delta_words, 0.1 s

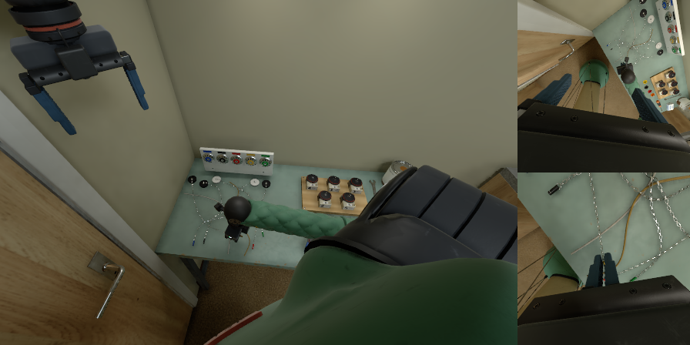R -84 790 379, -9 99 9, 35 -5 93, 6. L -265 211 327, 0 100 0, 78 0 63, 110. Camera 845, 0 75 67, 100 0 0

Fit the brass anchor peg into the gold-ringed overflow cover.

R right 12 up 26 away 34 tipaway 5 ccw 14 tipleft 2 close 5 L near 1
